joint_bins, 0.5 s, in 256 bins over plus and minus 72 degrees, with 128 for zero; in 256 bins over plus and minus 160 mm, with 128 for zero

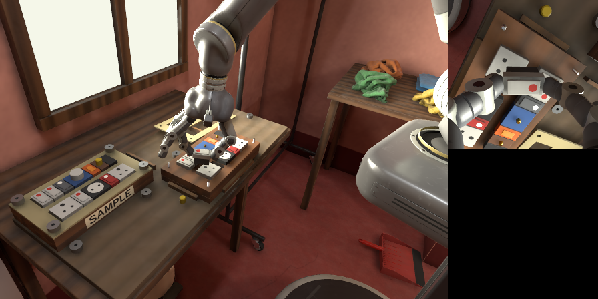R joints -35 28 -5 115 -2 37 -31, 493 267 129, 6 7 -100, 69 71 10, 40, tips 0 -33 175, 30 95 176, 0 30 177, -30 95 176. Torso joints 769. Camera 4 662 566, 59 -57 -57, -66 -75 7

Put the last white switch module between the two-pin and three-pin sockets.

119 127 111 136 139 121 163 41 128 128 128 128 128 128 128 128 128 128 128 128 127
